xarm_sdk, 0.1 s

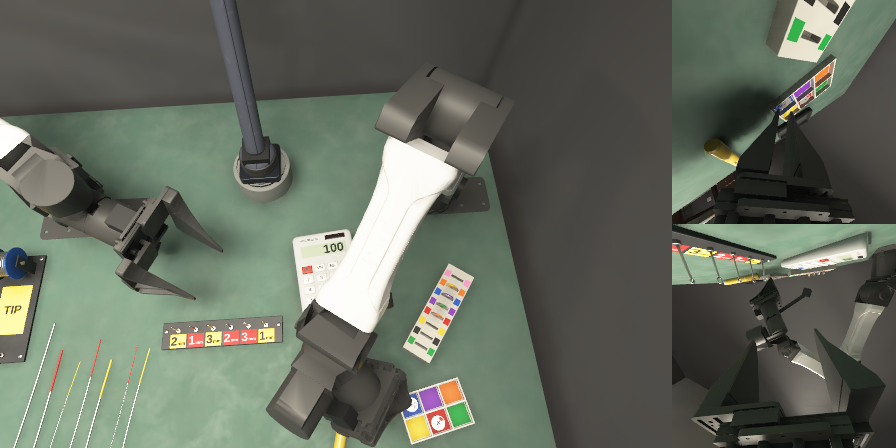R 206 -72 112, 45 88 -18, -89 44 -6, 75. L 392 203 26, 53 43 -73, 27 73 63, 13. Camera 393 120 701, -38 1 -92, 6 100 -2
right.set_servo_cartesian([206.0, -72.0, 111.8, -161.5, 79.2, -98.1])
right.set_gripper_position(850)
left.set_servo_cartesian([391.9, 203.1, 26.1, 139.3, 15.8, 146.6])
left.set_gripper_position(147)

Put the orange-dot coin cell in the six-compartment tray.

left.set_servo_cartesian([387.0, 199.8, 34.8, 140.9, 18.5, 152.8])
